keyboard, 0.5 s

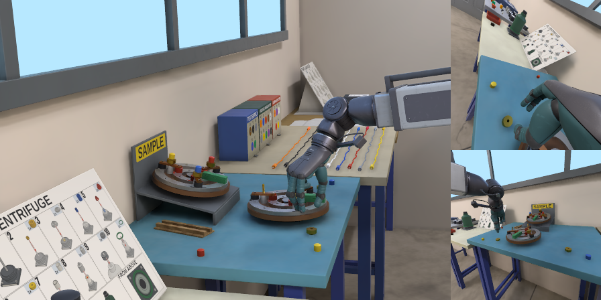R 178 446 1439, 0 100 1, -85 0 -52, 35, tips 15 22 122, 24 73 123, 6 72 123, -8 31 78, -18 32 70. Base. Camera 1369, -1 21 98, 100 4 0

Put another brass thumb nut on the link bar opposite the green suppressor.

> d3 f22 s5 q2 x1
